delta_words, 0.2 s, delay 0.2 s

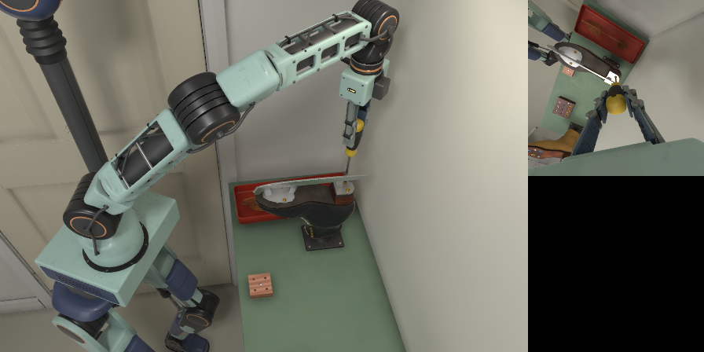R 206 697 723, 3 100 0, 61 -1 79, 32. Base. Camera 1891, 0 76 65, 100 0 0

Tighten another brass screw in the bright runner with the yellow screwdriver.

R down 4 near 1 tipaway 1 cw 39 close 31 B500500500
